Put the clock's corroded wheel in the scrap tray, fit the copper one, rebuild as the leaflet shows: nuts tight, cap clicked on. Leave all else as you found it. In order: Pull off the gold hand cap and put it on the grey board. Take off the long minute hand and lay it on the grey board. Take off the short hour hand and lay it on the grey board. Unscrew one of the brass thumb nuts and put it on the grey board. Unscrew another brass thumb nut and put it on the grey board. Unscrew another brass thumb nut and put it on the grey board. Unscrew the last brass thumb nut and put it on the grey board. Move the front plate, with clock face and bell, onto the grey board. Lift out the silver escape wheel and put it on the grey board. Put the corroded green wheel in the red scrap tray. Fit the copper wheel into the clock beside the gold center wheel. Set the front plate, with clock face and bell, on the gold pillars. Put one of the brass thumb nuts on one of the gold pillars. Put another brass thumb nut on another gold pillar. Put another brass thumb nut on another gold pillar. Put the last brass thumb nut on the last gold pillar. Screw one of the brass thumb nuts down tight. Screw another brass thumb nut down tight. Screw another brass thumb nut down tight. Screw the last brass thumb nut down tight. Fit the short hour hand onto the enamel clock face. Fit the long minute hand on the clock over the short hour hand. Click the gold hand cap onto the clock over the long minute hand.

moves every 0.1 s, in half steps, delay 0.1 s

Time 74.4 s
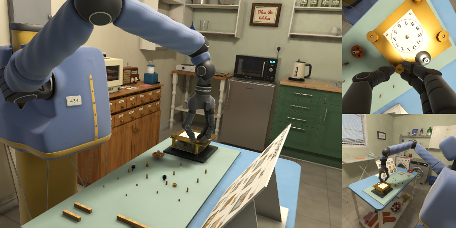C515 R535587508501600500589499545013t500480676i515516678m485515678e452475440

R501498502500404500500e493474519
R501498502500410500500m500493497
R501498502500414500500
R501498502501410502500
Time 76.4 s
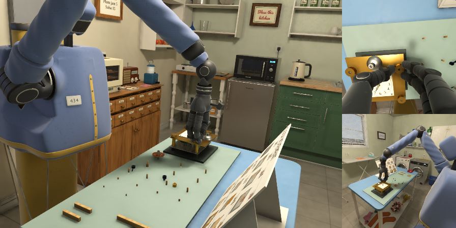C515 R536587508500600499452499412013t500480676i515515678m485514678e442443474

R497500502501396502500
R498500504500396500500t500505498i500495498m500495498
R497500502502394499500t500502499i500498499m500498499
R497500502502398499500t500499500i500501500m500501500
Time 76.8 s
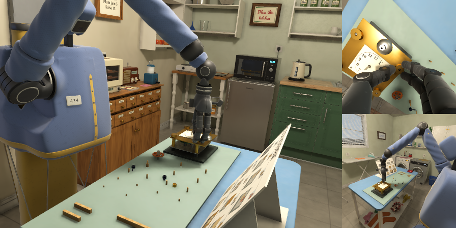C515 R536587508500600499538499408013t500480676i515516678m485515678e439437488

R497500502500436500500t500498500i500502500m500502500
R498496504500486500500t500496500i500503500m500503500e504504495
R499496503500540500500t500496500i500503500m500504500
R501494502500584500500t500496500i500506500m500508500
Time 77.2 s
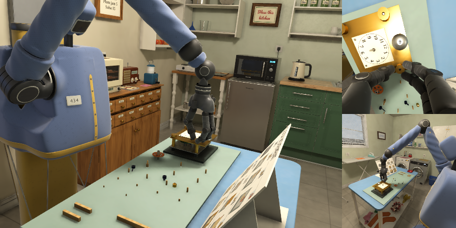C515 R535587508500600500566499425019t500477676i515519678m485517678e439437488

R502494503500604500500t500499500i500506500m500507500
R502496503498608501500i500504500m500505500
R501498502498606501500m500501500
R501498502497606499500e514528455
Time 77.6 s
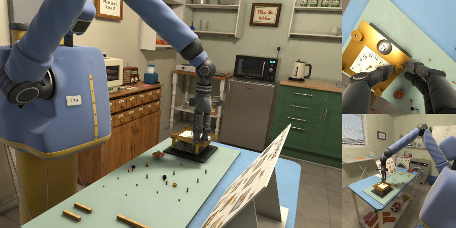C515 R536586508500600500495500400027t500475676i515524678m485524678e441442476

R501498502497604499500
R500496504498604501500
R502498503498602501500e518532458
R501498502498604501500
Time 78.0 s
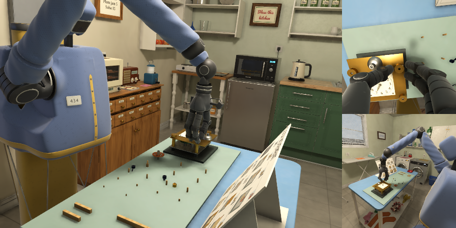C515 R536586508500600500433500426027t500475676i515524678m485524678e442447468

R499500503498604501500
R498500501497604499500e514534463
R500498500497604499500
R499498503498602501500
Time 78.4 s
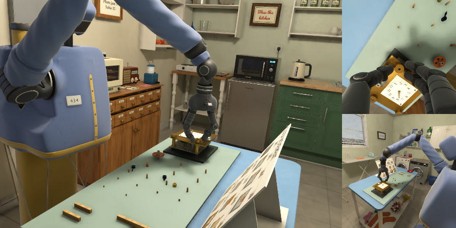C515 R536586508500600500400500505027t500475676i515524678m485524678e445455457

R501498502500602500500e514536465
R500498500498600501500
R497498502498600501500
R498498504498600501500e512536471
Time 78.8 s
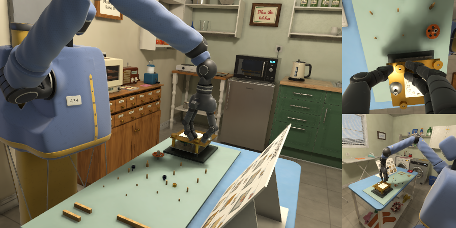C515 R536586507500600501424499566027t500475676i515524678m485524678e447460451

R498498501497598499500
R499498503497598499500
R498500504500600500500e513534475
R499498503500598500500
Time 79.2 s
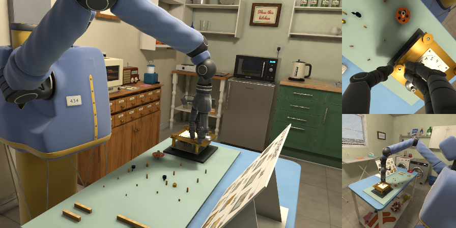C515 R536586508500600500498500600027t500475676i515524678m485524678e450469444

R498498504500600500500
R497498502498598501500e512532481
R498498504498598501500
R499498506498598501500e513530487
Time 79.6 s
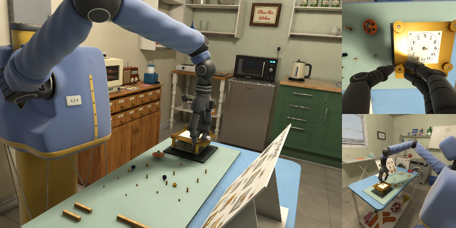C515 R535586507500600501560499580027t500475676i515524678m485524678e451474440

R499502503500598500500
R499500503499598498500t500504500i500494500m500496500e510530486
R498502504497598499500
R499502506498594501500t500504500i500494500m500495500
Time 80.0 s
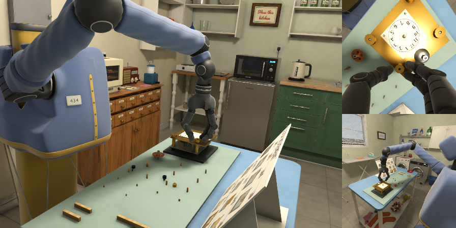C515 R535587508501600500600499509023t500477676i515522678m485522678e454482437

R500502504500562500500t500504500i500494499m500495500e508520495
Rt500504500i500494499m500495500
Rt500499500i500495500m500495500
Rt500499500i500501500m500495500
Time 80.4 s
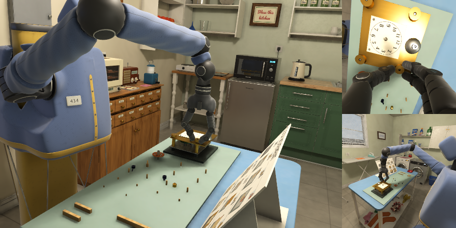C515 R535587508500600500596500472015t500479677i515517678m485517678e455484436

R499498503500496500500t500503499i500498499m500499499
R498498501500464500500t500508498i500496498m500498499
R498498501500426500500
R499498503500408500500m500497499e494478509
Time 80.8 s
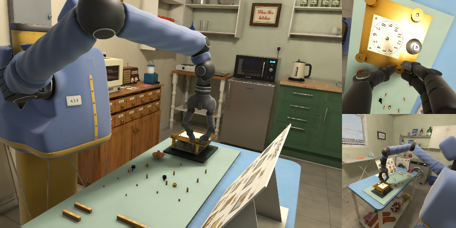C515 R535587508501600500600499491014t500480677i515516678m485516678e454483436

R501498502500404500500i500494498m500496498
R501498502500404500500t500508497m500495498e491474513
R501498502500402500500
R501498502500400500500e491474515
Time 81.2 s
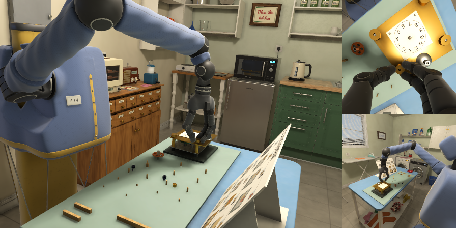C515 R535587508501600500586499551013t500480677i515516678m485516678e453478438

R501498502501400502500
R501498502500400500500e493474519
R501498502500400500500
R499498503500402500500e492472521
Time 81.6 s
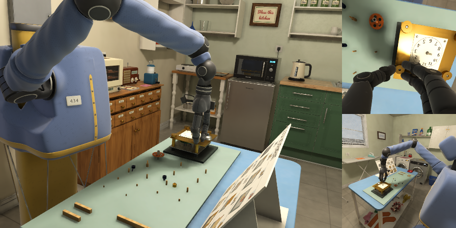C515 R536587507500600500518500598013t500481676i515516678m485516678e450470444

R499498503502402499500
R499498503502398499500e492470524
R500498504500400500500
R500500504500402500500e496472531
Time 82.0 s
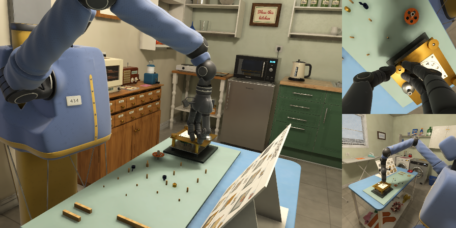C515 R536587507500600501447499585013t500481676i515516678m485516678e448463449

R500500504500400500500
R498498504500400500500e494472532
R498498504501400502500
R498500504501396502500e493470538
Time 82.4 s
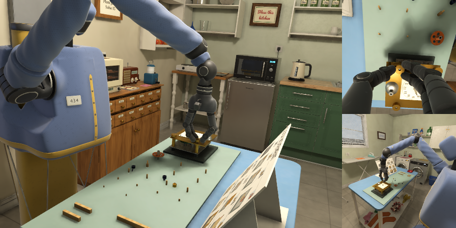C515 R536587508499600500403499526013t500480676i515515678m485515678e446456457

R498500504502396499500
R498498504502396499500e490470540
R498500504502396499500
R498500504500396500500
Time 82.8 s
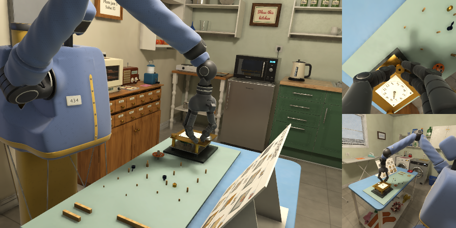C515 R536587508499600500409499459013t500481676i515515678m485515678e444451463

R498500504500396500500e494472546
R497500502502396499500
R497500502502396499500
R497500502500396500500e493480549
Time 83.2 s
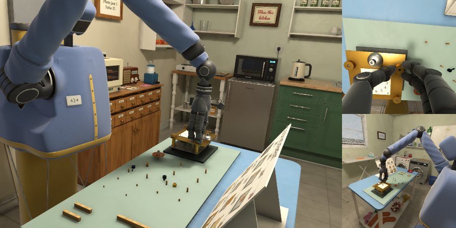C515 R536587508500600500475500403013t500481676i515515678m485515678e441443475

R497500502500394500500
R497500502501396502500e496482550
R497500499503396501500
R498500501502420499500
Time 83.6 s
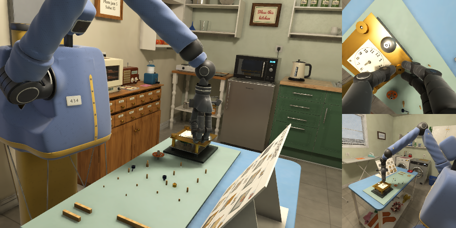C515 R536587508500600499542499409013t500481676i515516678m485516678e440439484

R498500501500462500500
R499500503500490500500
hold
hold
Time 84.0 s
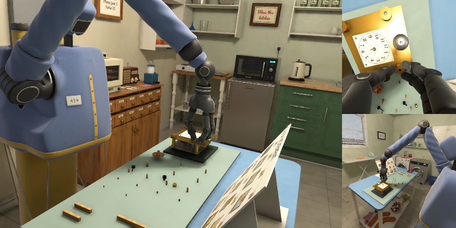C515 R535587508500600500573500431013t500481676i515516678m485516678e439437489

hold
R499498503e508508486
R499492503e505508478
R500486504e502508477
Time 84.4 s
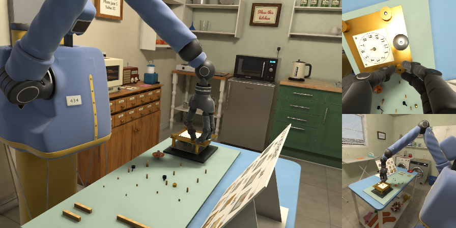C515 R535587508500600500572500431013t500481676i515516678m485516678e439437488

R499478503e499504479
R498474504500504500500e495502477
R487468513500514500500e490502469
R470468524498530501500t500505498i500496498m500497499e485502462
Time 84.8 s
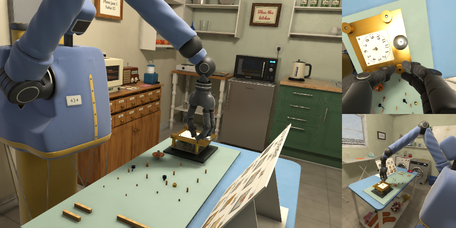C515 R535582509501600500571500429013t500481676i515516678m485516678e436437481

R447474543498556501500i500495498e489516426
R427484560498578501500t500506498m500496499e502546387
R419498563498582501500t500507498i500494498e522574373
R420506560498578501500m500495498e537588387
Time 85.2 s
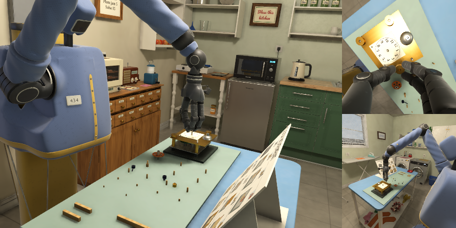C515 R525578517501600500540500408013t500481676i515516678m485516678e434441467

R426514559498576501500e536572425
R432520557498576501500e530546465
R439526553499570503500e525532484
R452532540501554502500e526530488
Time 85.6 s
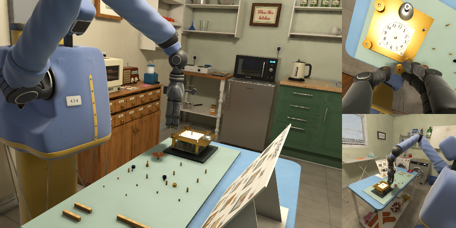C515 R508581529501600499483499402013t500481677i515516678m485516678e440454451

R467542526501538502500e528532492
R482552513501520502500
R494558506
R498558504t500506498i500495498m500496499
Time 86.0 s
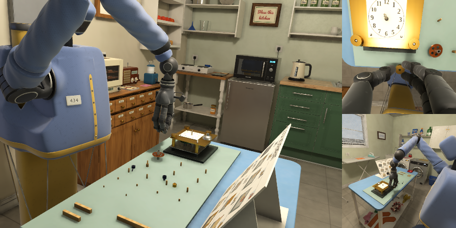C515 R501592534500600500454500411013t500481677i515516678m485516678e448463449

R499552503500500500500
R499540503i500494498
R499528503t500507497m500495498
R499518503
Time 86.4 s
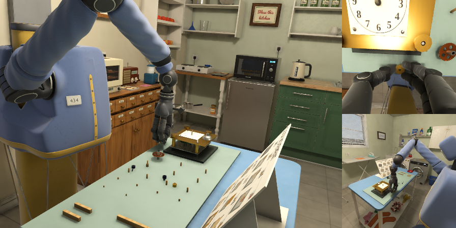C515 R501602534499600500454500411013t500481677i515516678m485516678e452468449

R498512504
R499506503
hold
hold
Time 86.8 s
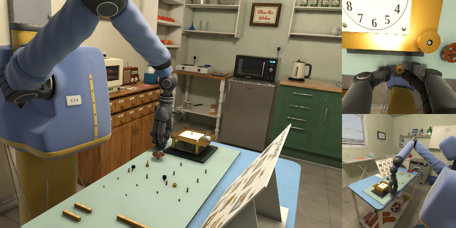C515 R501606535499600500454500411013t500481676i515516678m485516678e454470449

hold
Rt500503499i500497499m500498499
Rt500499500i500501500m500501500
Rt500498500i500502500m500502500
Rt500497500i500503500m500503500
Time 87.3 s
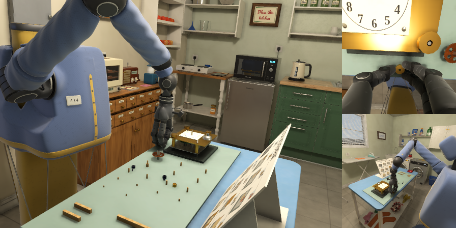C515 R501606535500600500454500411015t500480676i515517678m485517678e454470449

Rt500496500i500504500m500504500
Rt500494500i500507500m500507500
Rt500496500
Ri500505500
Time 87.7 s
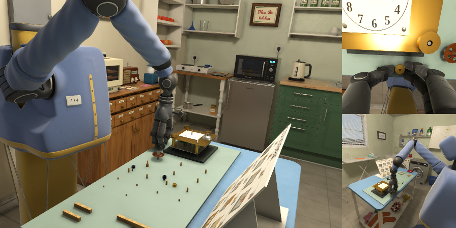C515 R501606535500600500454500411027t500474677i515523678m485523678e454470449

hold
Rm500501500
R499490503e493490504
R499474503e486482504
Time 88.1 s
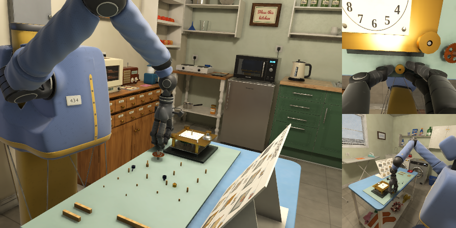C515 R501605535500600500454500411029t500474677i515525678m485525678e453469449

R498454501
R498440501
R501438502500508500500
R507448503500520500500
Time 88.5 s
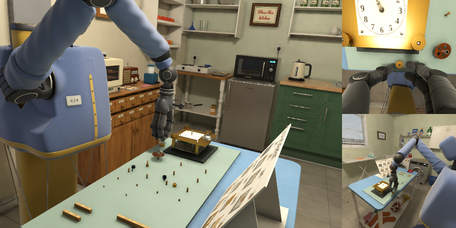C515 R501594534500600500452500412030t500474677i515525678m485525678e447463448

R514458503498544501500
R521464503498568501500e499498503
R525468506498584501500e506504501
R529470505497592499500e512512500
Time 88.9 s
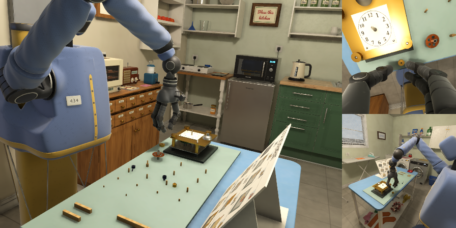C515 R505585535499600500418500443030t500474677i515525678m485525678e446462449

R534476505500594500500e516518499
R536478505500594500500
R538482504497594499500
R539486506497594499500
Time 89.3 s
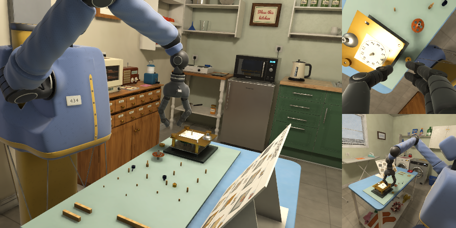C515 R513581535499600500401499511030t500474677i515525678m485525678e450466449

R539486506499592498500e522522505
R538488504499592498500e515506512
R538492504499592498500e508492524
R539492506500592500500e516502521
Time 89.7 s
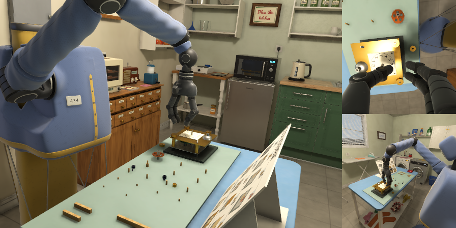C515 R520579535500600501425499566030t500474677i515525678m485525678e453468451

R540492508500594500500e524520511
R541494505499592498500e516506518
R540498503499592498500e513500525
R539494506499592498500e521512518
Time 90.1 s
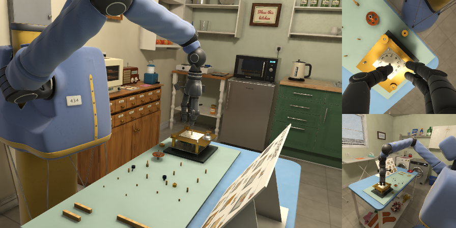C515 R529578536500600501485499599030t500473677i515525678m485525678e456468455

R541498505499592498500e526520515
R541500505499592498500e518504524
R539500506500592500500e518508524
R539500506499590498500e522520517
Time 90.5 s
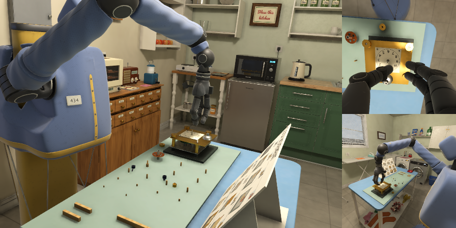C515 R539578537500600501559499581030t500474677i515525678m485525678e461470461

R539504506499590498500e515498531
R538506504499588498500e507482541
R535504504499580498500e514502529
R528508504500558500500e521524511
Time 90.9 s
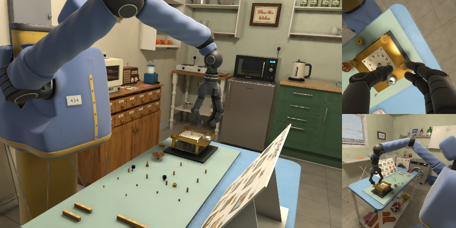C515 R548579537500600500596500529030t500473677i515525678m485525678e464470468

R517508504500534500500
R507504503499516498500
hold
hold
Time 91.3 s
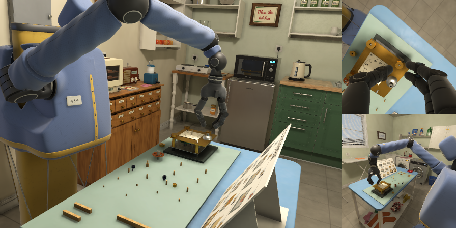C515 R550580537500600500599500513030t500473677i515525678m485525678e466472468

hold
hold
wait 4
R498508501
R497516502
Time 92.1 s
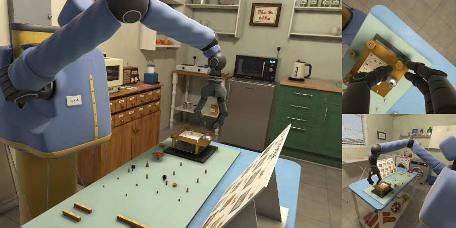C515 R550581538501600500599499513030t500473677i515525678m485525678e466473468

R497522502
R498522501
R498520501
R499514503
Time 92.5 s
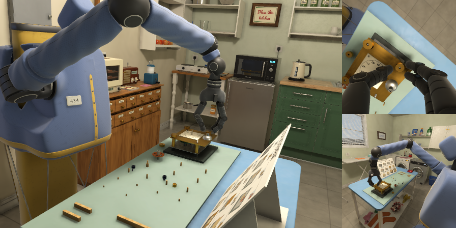C515 R550586537500600500599500513030t500473677i515525678m485525678e468476467

R499506503
hold
Rt500504500i500496500m500496500
Rt500505500
Ri500496500m500496500
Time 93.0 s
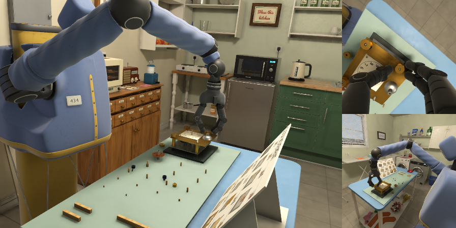C515 R550587537500600500599500513029t500474676i515525678m485525678e468476467

Rt500505500i500496500m500496500
Rt500505500i500496500m500496500
Rt500505500i500496500m500496500
Rt500499500i500496500m500496500
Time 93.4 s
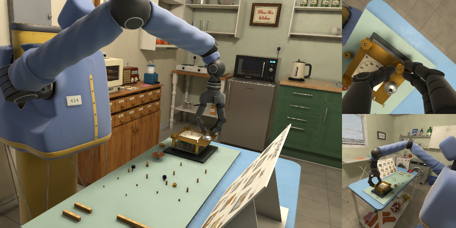C515 R550587537500600500599500513018t500480677i515520678m485520678e468476467

Ri500496500m500496500
Ri500495500m500495500
Rt500503499i500499500m500500499
Rt500506498i500498499m500498499
Rt500509497i500496498m500496498
hold
Rt500504499i500497499m500497499
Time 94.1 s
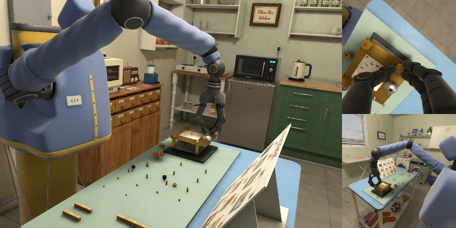C515 R550587537500600500599500513012t500482676i515516678m485515677e468476467

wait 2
R498500501501458502500e495488508
R500500500501414502500
R500500500500398500500e486466523
R498500501502400499500
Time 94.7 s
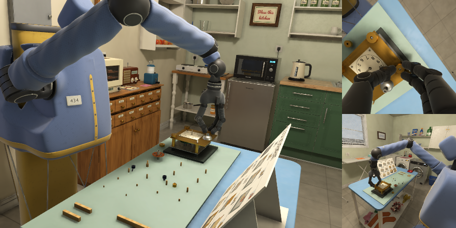C515 R550587537500600500586500551012t500482676i515516678m485515677e466471470

R501500502502398499500e484466527
R500500500500394500500t500504499i500496499
R499500503500394500500e486464537
R499500503501394502500
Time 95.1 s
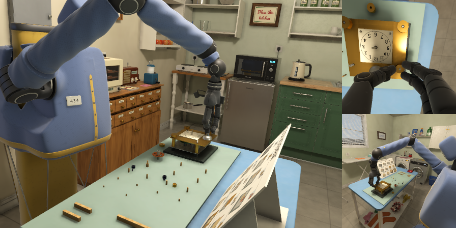C515 R550587537500600500526500597012t500482676i515516678m485515677e462463477

R499500503501394502500e486468537
R499502503502392499500
R499500503502392499500e484468543
R499502503502390499500
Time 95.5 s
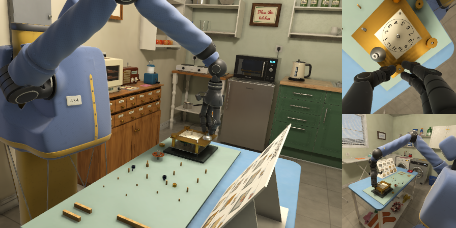C515 R551587537500600500449500586011t500481677i515515678m485515677e458455486

R498502504500388500500e485472552
R498502504500390500500
R498502504501392502500e485476552
R498502504503402501500e492486533
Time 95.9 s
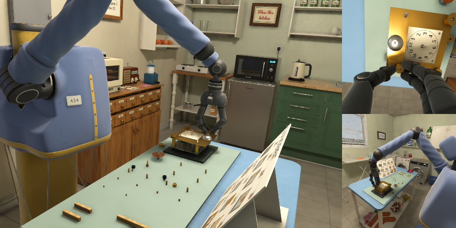C515 R551587537500600499402500521011t500481677i515515678m485515677e454448497

R498502504502410499500e498496515
R497502502502414499500e504504500
R497502502500416500500e506508491
R497502502500416500500e507506496
